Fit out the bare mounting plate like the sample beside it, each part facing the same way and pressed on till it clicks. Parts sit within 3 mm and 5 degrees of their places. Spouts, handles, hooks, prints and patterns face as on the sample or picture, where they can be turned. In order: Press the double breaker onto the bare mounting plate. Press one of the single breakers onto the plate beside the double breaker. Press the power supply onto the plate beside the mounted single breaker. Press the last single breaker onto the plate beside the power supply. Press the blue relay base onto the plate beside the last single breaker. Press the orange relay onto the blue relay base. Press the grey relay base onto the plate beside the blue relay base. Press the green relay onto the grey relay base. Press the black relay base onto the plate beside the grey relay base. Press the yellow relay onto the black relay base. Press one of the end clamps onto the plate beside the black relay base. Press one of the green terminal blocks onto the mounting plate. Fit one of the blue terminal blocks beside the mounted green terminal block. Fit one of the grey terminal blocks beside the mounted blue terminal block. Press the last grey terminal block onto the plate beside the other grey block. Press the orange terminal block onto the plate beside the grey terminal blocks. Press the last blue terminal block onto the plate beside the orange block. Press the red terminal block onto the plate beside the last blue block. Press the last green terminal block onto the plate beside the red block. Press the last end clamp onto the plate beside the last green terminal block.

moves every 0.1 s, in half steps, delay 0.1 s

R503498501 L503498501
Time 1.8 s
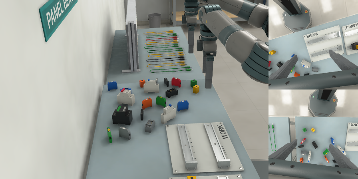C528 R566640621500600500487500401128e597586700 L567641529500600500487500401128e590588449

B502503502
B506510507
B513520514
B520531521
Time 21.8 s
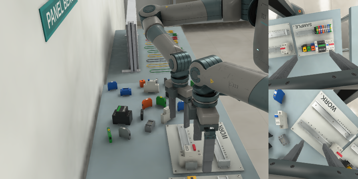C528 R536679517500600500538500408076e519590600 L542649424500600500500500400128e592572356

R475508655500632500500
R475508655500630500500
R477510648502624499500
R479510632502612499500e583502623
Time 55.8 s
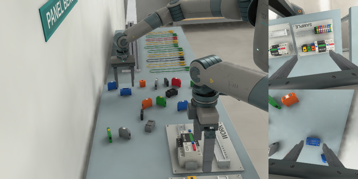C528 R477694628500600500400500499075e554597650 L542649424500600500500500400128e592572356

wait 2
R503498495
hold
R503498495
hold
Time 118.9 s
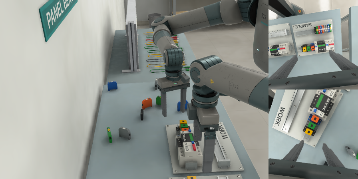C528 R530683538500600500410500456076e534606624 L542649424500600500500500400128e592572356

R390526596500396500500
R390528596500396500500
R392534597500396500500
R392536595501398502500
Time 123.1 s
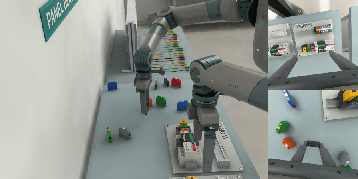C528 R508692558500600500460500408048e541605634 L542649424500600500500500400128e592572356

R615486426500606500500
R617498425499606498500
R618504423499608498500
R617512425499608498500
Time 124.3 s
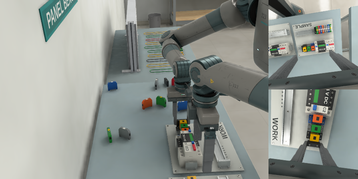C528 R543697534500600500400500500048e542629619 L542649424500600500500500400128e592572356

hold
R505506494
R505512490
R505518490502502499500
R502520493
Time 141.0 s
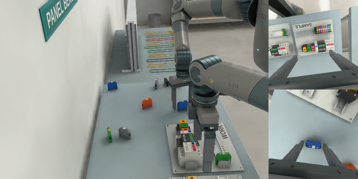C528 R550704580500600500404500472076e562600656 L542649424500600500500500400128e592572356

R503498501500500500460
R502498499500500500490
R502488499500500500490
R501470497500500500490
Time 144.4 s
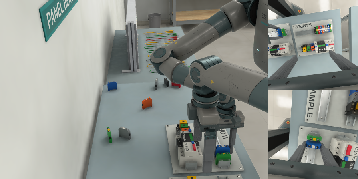C528 R575697481500600500400500500054e527625551 L542649424500600500500500400128e592572356

hold
hold
hold
R503504497
R503512491
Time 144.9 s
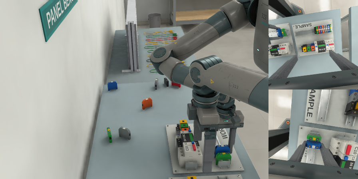C528 R574697481500600500400500500054e527625551 L542649424500600500500500400128e592572356

R503518489
R502520493
R501522497
R503526501
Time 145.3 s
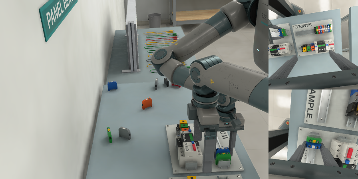C528 R575700480500600500400500500054e528627550 L542649424500600500500500400128e592572356

R503534501
R501540504
R501540504
R501538504
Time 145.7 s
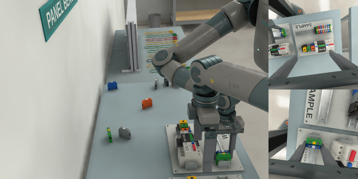C528 R575701479500600500400500500054e528628550 L542648424500600500500500400128e592572356

R501522504
R501508504
R501504504
hold
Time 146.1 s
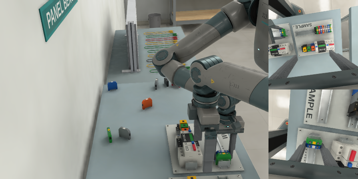C528 R575702479500600499400500500054e528628550 L542649424500600500500500400128e592572356

hold
hold
hold
hold
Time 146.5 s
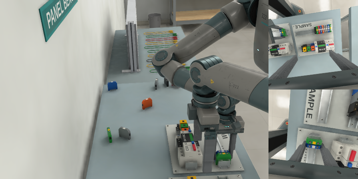C528 R575702479500600499400500500054e528628550 L542649424500600500500500400128e592572356

R501502504503502501522
R501500504
R501498504
R503488501
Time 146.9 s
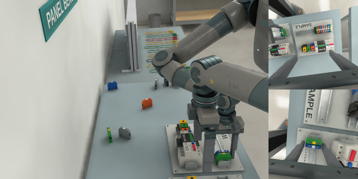C528 R574702479499600500400499500076e529628550 L542649424500600500500500400128e592572356

R503468501
R503444501
R501420504
R497404505
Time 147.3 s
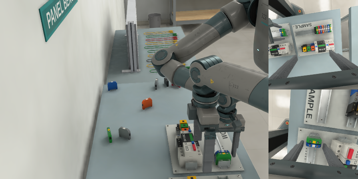C528 R575697479499600500400499501076e527625549 L542649424500600500500500400128e592572356

R477400514500504500500e468436510
R454408527500508500500e465432534
R414430548500514500500
R382452565500518500500
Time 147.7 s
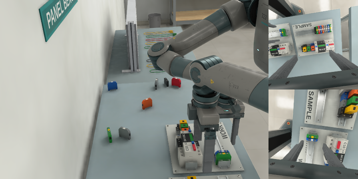C528 R570681481499600500400499503076e522615553 L542649424500600500500500400128e592572356

R356472577500522500500
R346484582500526500500
R342494584500526500500
R341498582500526500500
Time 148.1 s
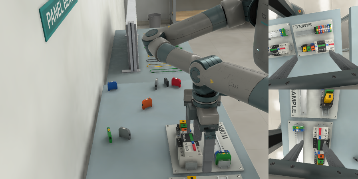C528 R548677493500600500401500515076e518608575 L542649424500600500500500400128e592572356

R339502582500526500500
R339506582500526500500
R340514584501526502500
R341520586501526502500
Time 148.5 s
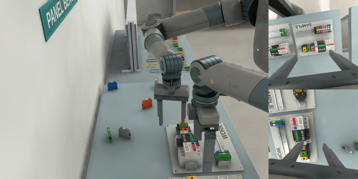C528 R522677506501600500404501529076e520604592 L542649424500600500500500400128e592572356

R341528586501526502500
R342536584499528503500
R349542579499526503500e507502523
R363544572499524503500
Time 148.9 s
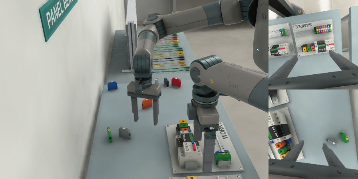C528 R496682519501600500410501543076e522604600 L542649424500600500500500400128e592572356

R398542555501516502500
R434536538501510504500
R467524517
hold
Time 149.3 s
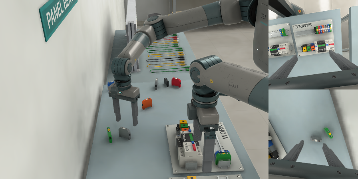C528 R481688528501600500414501551076e522604601 L542649424500600500500500400128e592572356

hold
R503500501
R503500501500500500500
R503500501
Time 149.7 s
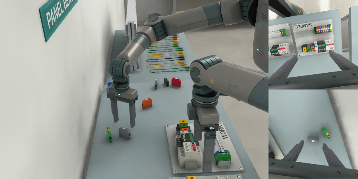C528 R479690529499600500414499551076e522605600 L542649424500600500500500400128e592572356

hold
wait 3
R504498499
hold
hold
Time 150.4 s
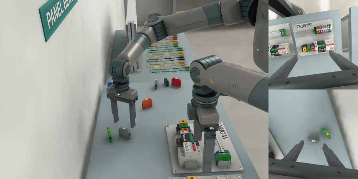C528 R479690528500600500414500551076e522605600 L542649424500600500500500400128e592572356

hold
R503516501500502500500
R502536499500504500500
R504558501
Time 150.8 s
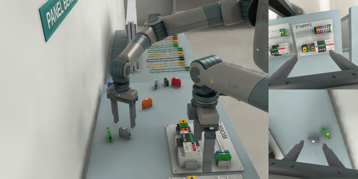C528 R479692528500600500415500552076e523606600 L542649424500600500500500400128e592572356

R502566499
R503558501
R501544502
R503526503
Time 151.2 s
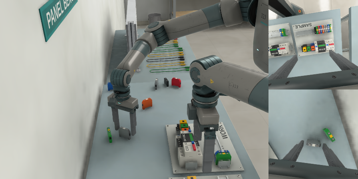C528 R479702528500600500415500553076e524612597 L542649424500600500500500400128e592572356

R503512501
hold
hold
hold
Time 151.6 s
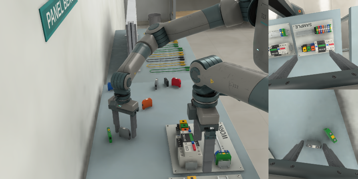C528 R479704528500600500415500553076e524612597 L542649424500600500500500400128e592572356

R501498502500500500460
R501498502500500500460
R503498501500500500460
R503498501500500500490
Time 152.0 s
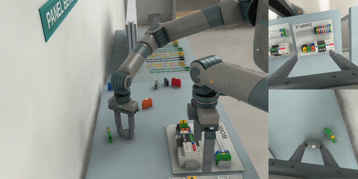C528 R479704528500600500415500553054e524612597 L542649424500600500500500400128e592572356

R503494501498500501490
R504476501498500501490
R510452499
R532428488500496500500
R561414474500490500500
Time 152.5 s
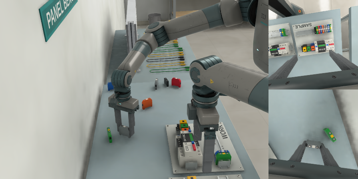C528 R480698528499600500415500553054e524610599 L542649424500600500500500400128e592572356

R601408455502482499500
R635406443501478497500
R655408434501474497500
R667414431499472498500e484474469
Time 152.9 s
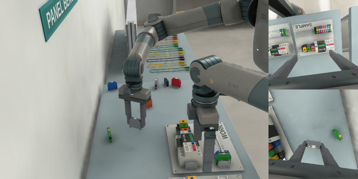C528 R498683519499600500410499543054e522604600 L542649424500600500500500400128e592572356

R668428428499472498500e481480454
R670446427499472498500e480488437
R670466427501472497500
R670482427501472497500
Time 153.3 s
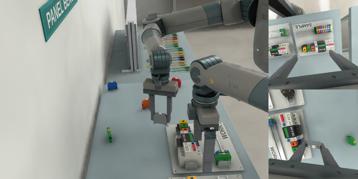C528 R525674507499600500404499529054e519602592 L542649424500600500500500400128e592572356

R670494427501472497500
R670502427499472498500
R668510428499472498500
R663520432499472498500
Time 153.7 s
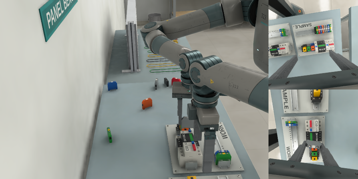C528 R551673495499600500401499514054e518607572 L542649424500600500500500400128e592572356

R646542439499476498500
R623562451499480498500
R584580467
R547586483497492499500
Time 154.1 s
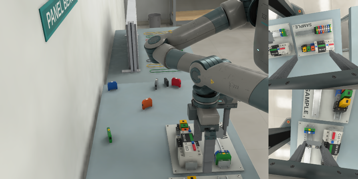C528 R572682486500600501400500502054e522617554 L542649424500600500500500400128e592572356

R519586494
R508578499498498501500e517540507
R503556501
hold
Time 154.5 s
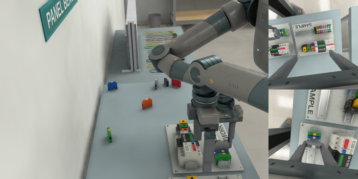C528 R574695485500600500400500500054e526625554 L542649424500600500500500400128e592572356

hold
hold
hold
hold
hold
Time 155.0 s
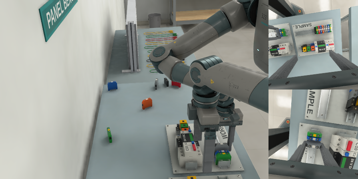C528 R574696485500600500400500500054e526625554 L542649424500600500500500400128e592572356

hold
R501498504
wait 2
R503506497
R503514491
R503520491
R502520493
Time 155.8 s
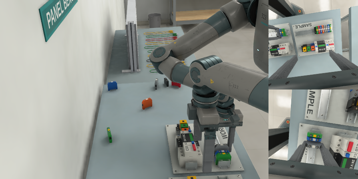C528 R575698484500600500400500500054e527626553 L542649424500600500500500400128e592572356

R501522497
R502524499
R501534502
R501538504
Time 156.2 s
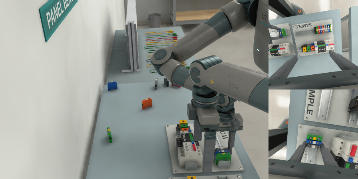C528 R575701483500600500400500500054e528628553 L542649424500600500500500400128e592572356

R501540504
R501538504
R501522504
R501508504
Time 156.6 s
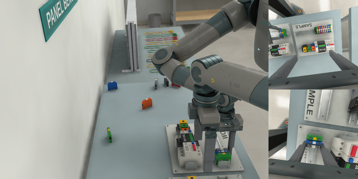C528 R575701483500600499400500500054e528628553 L542649424500600500500500400128e592572356

R501504504
hold
hold
hold
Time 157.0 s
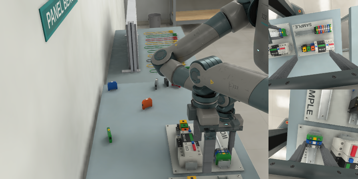C528 R575701483500600499400500500054e528628553 L542649424500600500500500400128e592572356

hold
hold
R501502504502500499522
R501500504
R501496504
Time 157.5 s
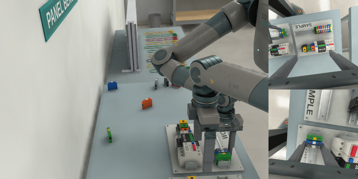C528 R575702483500600500400500500076e528628553 L542649424500600500500500400128e592572356

R503488501
R503464503
R503434503
R500406506
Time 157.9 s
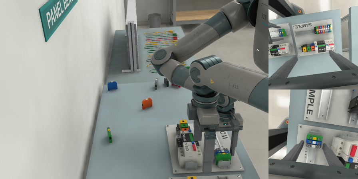C528 R575699483500600500400500500076e527626553 L542649424500600500500500400128e592572356

R496390514500498500500
R482396543500490500500
R468410579500482500500
R452440620500472500500e463428627
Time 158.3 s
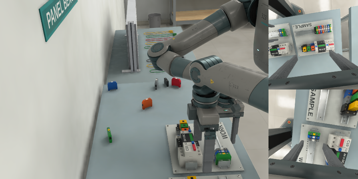C528 R573683486500600500400500497076e522616556 L542649424500600500500500400128e592572356

R440464649500466500500
R435486665502462499500
R435498672502460499500
R435506674502458499500e531446719
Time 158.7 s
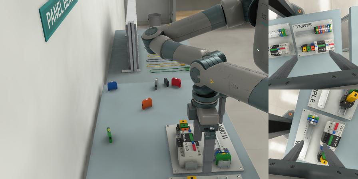C528 R564677509500600499402500479076e519606585 L542649424500600500500500400128e592572356

R437510671500458500500e553444720
R437514673500460500500e572438716
R439514672500460500500
R440516674503460501500
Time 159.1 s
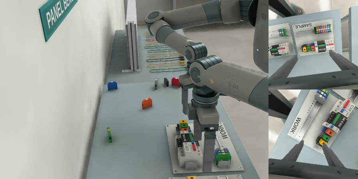C528 R553679536500600499410500457076e529597621 L542649424500600500500500400128e592572356

R442516674503458501500
R443516673503458501500
R445516671500458500500e634450640
R445516672500458500500
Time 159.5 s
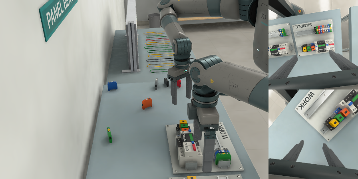C528 R545681560500600500420500440076e544591642 L542649424500600500500500400128e592572356

R445514671501458502500
R447514672501458502500
R449516671503458501500
R451516671503460501500
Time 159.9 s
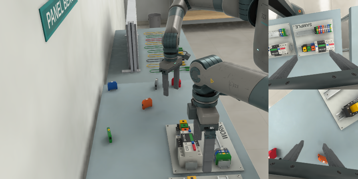C528 R535684591500600499438499422076e572584664 L542649424500600500500500400128e592572356

R451516671503458501500
R454516672503458501500
R455514669501458502500
R459514662501462502500
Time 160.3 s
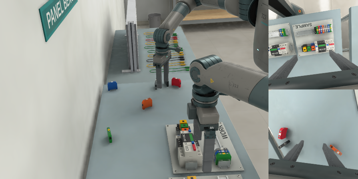C528 R527687619500600500457500410076e586582670 L542649424500600500500500400128e592572356

R464512646501464502500
R474512611503472501500
R482510571503482501500
R492506534
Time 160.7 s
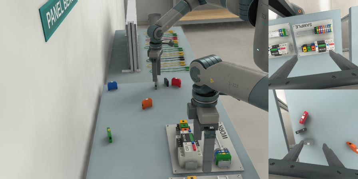C528 R521690641500600499474499403076e591582671 L542648424500600500500500400128e592572356

hold
R501498502
hold
hold
